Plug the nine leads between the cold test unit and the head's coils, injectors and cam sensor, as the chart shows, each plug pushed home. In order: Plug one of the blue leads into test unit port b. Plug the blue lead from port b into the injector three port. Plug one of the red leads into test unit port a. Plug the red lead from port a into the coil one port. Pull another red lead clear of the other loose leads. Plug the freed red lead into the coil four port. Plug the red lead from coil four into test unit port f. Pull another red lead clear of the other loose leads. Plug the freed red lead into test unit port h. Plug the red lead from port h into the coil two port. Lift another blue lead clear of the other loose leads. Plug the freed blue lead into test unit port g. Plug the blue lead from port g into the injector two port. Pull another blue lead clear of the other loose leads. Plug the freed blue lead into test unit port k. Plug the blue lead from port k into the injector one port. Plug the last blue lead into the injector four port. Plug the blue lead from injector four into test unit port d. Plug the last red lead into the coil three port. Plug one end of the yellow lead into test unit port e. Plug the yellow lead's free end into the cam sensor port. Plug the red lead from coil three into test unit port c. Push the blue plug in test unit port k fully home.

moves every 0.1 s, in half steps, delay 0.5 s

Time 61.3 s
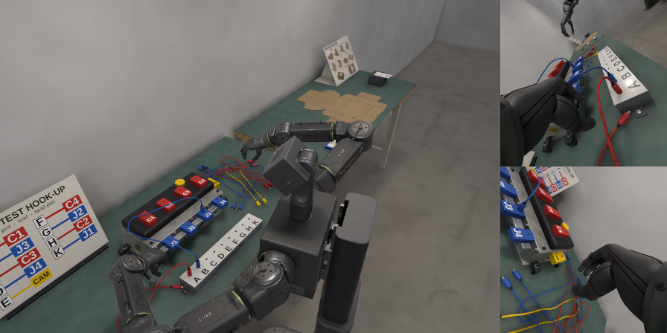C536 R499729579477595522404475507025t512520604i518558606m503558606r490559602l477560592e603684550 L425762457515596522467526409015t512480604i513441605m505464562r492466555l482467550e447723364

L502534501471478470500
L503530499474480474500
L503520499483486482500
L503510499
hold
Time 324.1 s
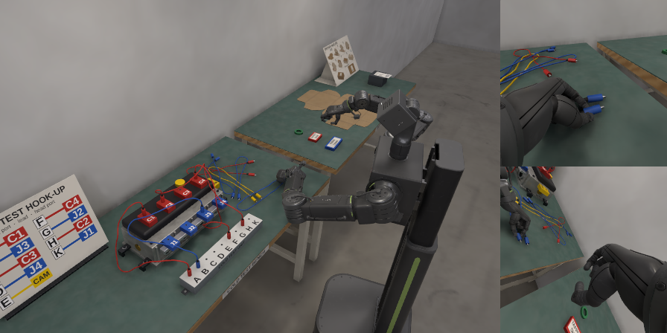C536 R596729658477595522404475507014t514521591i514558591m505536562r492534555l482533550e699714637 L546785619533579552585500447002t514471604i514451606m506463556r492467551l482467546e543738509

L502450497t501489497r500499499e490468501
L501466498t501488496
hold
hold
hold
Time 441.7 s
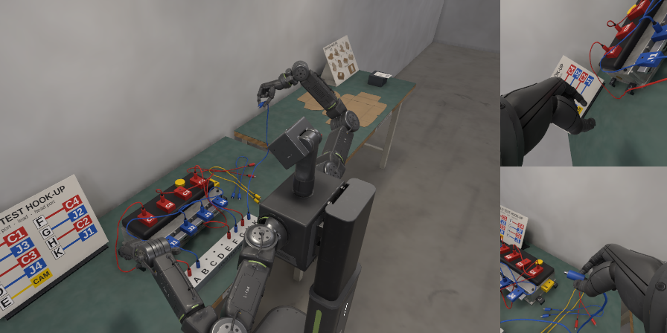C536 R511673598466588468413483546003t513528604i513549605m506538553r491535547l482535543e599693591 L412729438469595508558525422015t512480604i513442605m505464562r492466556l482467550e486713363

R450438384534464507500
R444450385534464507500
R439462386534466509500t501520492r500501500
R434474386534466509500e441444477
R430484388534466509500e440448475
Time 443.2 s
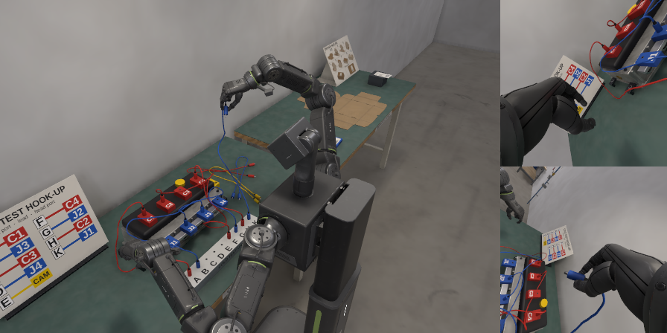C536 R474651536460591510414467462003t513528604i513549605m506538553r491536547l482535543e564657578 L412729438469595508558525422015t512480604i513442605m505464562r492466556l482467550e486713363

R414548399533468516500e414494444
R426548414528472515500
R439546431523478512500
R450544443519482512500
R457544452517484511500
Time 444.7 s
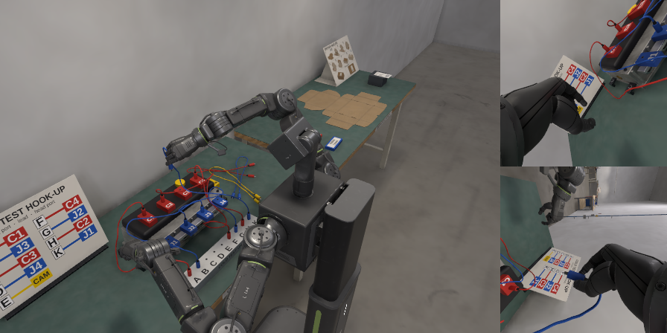C536 R434679493432568528451486414003t513528604i513549605m506538553r491536547l482535543e526654555 L412729438469595508558525422015t512480604i513442605m505464562r492466556l482467550e486713363

R492582497510490506500
R494582499508492505500
R494582499507494504500
R494580499
R494580499
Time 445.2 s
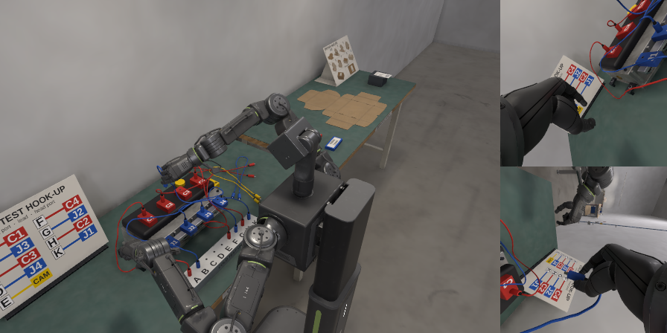C536 R429693490427562529458492410003t513528604i513549605m506538553r491536547l482535543e521657554 L412729438469595508558525422015t512480604i513442605m505464562r492466556l482467550e486713363

R494582499
R496582500
R496582500e468558506
R497582501
R497584501
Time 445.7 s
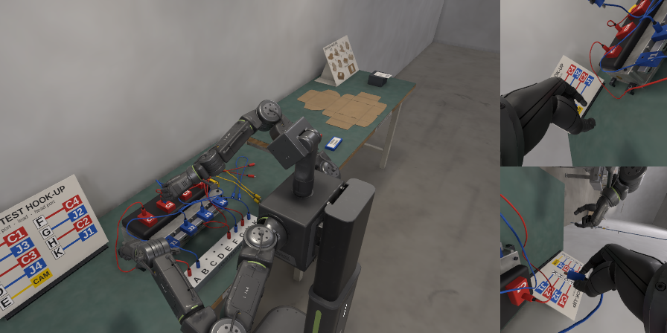C536 R427712490424558528462495408003t513528604i513549605m506538553r491536547l482535543e513668556 L412729438469595508558525422015t512480604i513442605m505464562r492466556l482467550e486713363

R498596499
R500608500
R500608500
R503592499
R504562500
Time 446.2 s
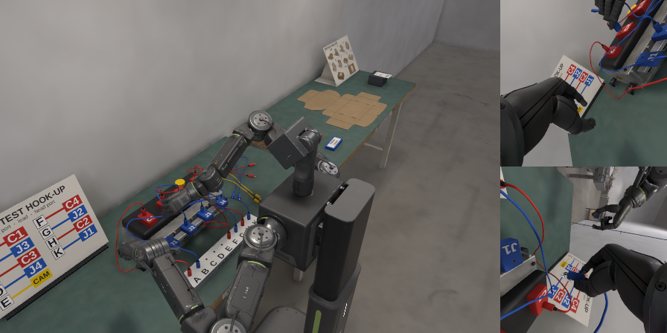C536 R425727490424558528462495408003t513528604i513549605m506538553r491536547l482535543e508678558 L412729438469595508558525422015t512480604i513442605m505464562r492466556l482467550e486713363

hold
hold
hold
hold
hold
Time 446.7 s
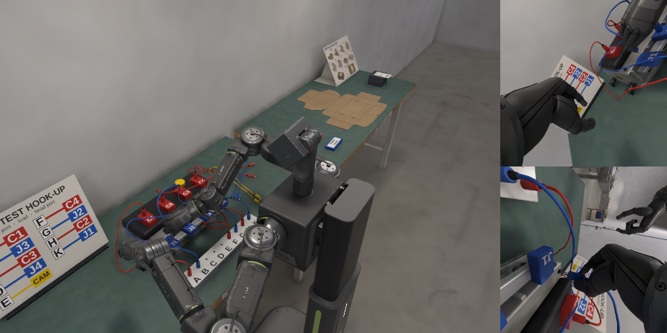C536 R425748489424558528462495408003t513528604i513549605m506538553r491536547l482535543e502697560 L412729438469595508558525422015t512480604i513442605m505464562r492466556l482467550e486713363

hold
R503498502
hold
R503498502
R503498502
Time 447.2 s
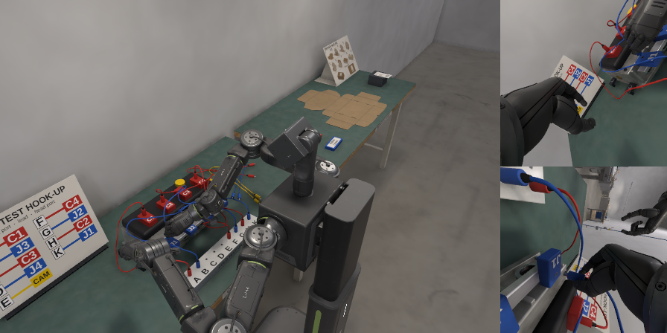C536 R425750489424558528462495407003t513528604i513549605m506538553r491536547l482535543e502699560 L412729438469595508558525422015t512480604i513442605m505464562r492466556l482467550e486713363

hold
hold
hold
hold
R502502504501500498500
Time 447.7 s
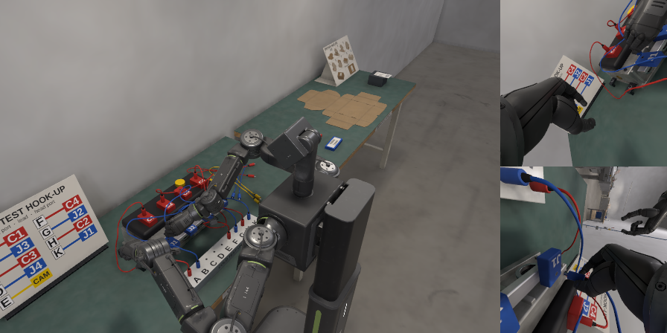C536 R425750490424558528462495407003t513528604i513549605m506538553r491536547l482535543e502699560 L412729438469595508558525422015t512480604i513442605m505464562r492466556l482467550e486713363

R501506506
R501510506504500498500
R501510506
R502510504e497496493
R502510504
R502508501
R502508501
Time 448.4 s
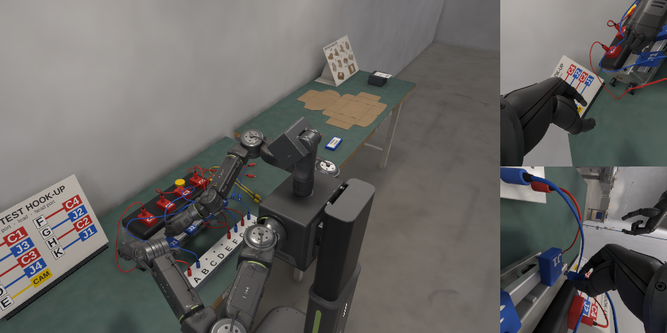C536 R425750490424559528462496407003t513528604i513549605m506538553r491536547l482535543e502699560 L412729438469595508558525422015t512480604i513442605m505464562r492466556l482467550e486713363

R502508501
R503508502
R503506502497500501500
R503508502
hold
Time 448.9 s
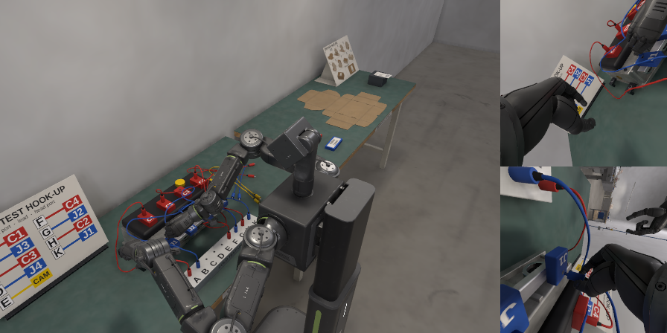C536 R425753491425559529462497407003t513528604i513549605m506538553r491536547l482535543e502699560 L412729438469595508558525422015t512480604i513442605m505464562r492466556l482467550e486713363

hold
hold
R501506503t504523490i504477489
R501510503499500502500t504525488i505475487
R501512503t505526488i505474487
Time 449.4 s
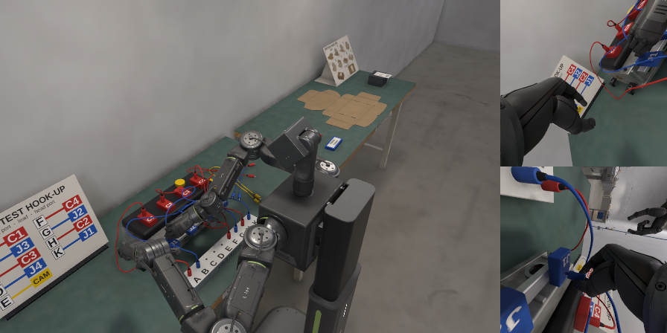C536 R425754491424559529462496407003t512528604i513549605m506538553r491536547l482535543e502701560 L412729438469595508558525422015t512480604i513442605m505464562r492466556l482467550e486713363

R501512503497500501500
R501512503i505474486
R501512503
hold
R502512501
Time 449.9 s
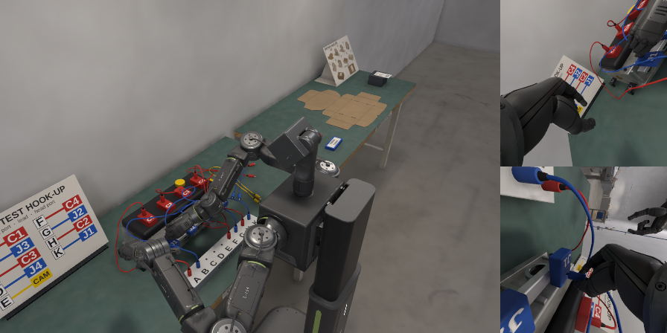C536 R425755491424559528462496407002t512529603i514549605m506538553r491536547l482535543e502702560 L412729438469595508558525422015t512480604i513442605m505464562r492466556l482467550e486712363

hold
R503512502t508524489i506472485
R504512505
R506512506498500499500
R503512507
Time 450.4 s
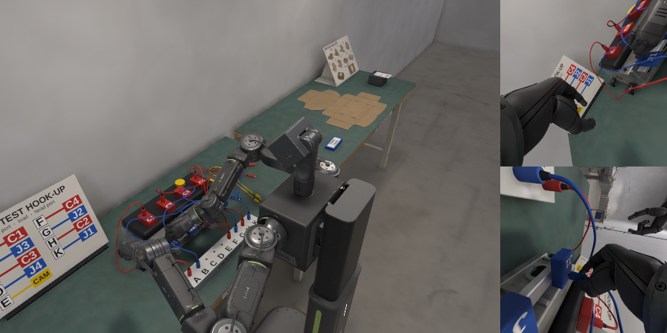C536 R425756491424559527463494407001t510530603i513550605m506538553r491536547l482535543e502704561 L412729438469595508558525422015t512480604i513442605m505464562r492466556l482467550e486712363

R500510507t509524489i505473486
R500508504
hold
R502508501
hold
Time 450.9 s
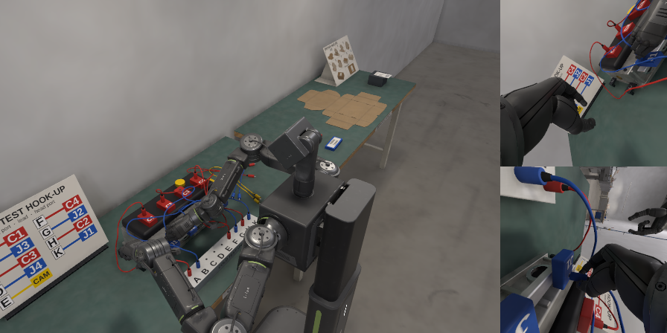C536 R425756491424559527463494407001t510530603i513550605m506538553r491536547l482535543e502705561 L412729438469595508558525422015t512480604i513442605m505464562r492466556l482467550e486713363

hold
R502506501t504513495i502485494
R502502501t501500500i500499500
R502498501500500500500t500499500i500501500
R503496502t500499500i500501500
R503494502t500498500i500501500
